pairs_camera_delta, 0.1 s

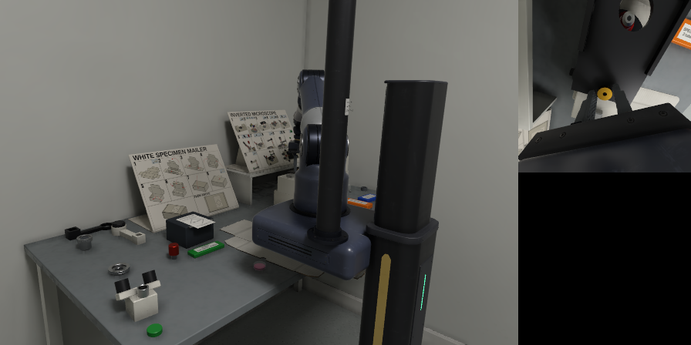R 184 -16 1602, -2 98 22, 99 4 -12, 32. Base. Camera 1265, 2 -97 -22

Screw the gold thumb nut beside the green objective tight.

position x=+0 y=+0 z=+0 rotation rx=+0.4 ry=-25.3 rz=-5.8 | base forward=+0 left=+0 turn_left=+0.0
